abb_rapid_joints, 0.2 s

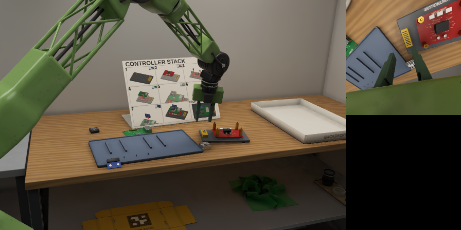R joints 11 45 86 12 49 128, 948 -142 905, 4 15 -99, 54 -84 -10, 40. Torso joints 580. Base. Camera -244 -797 1402, 78 52 -33, 56 -83 2
MoveAbsJ [11.4,45.1,86.4,11.7,48.5,128.3], vmax, fine, tool0;
g_MoveTo 39.6;
Set_torso [580.0];
Set_base [0.0,0.0,0.0];

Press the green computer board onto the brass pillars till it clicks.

MoveAbsJ [10.5,42.4,94.3,25.8,44.0,110.5], vmax, fine, tool0;
